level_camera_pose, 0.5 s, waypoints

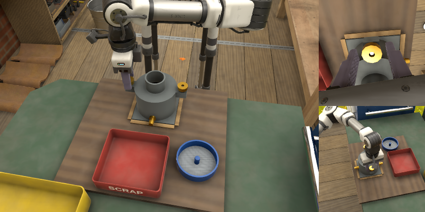R -105 540 554, 0 100 0, 5 0 100, 43. Camera 665, -2 77 64, 100 3 0
R474635389500600500505500600043

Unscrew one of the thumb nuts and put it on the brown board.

R474635389500600500505500600018
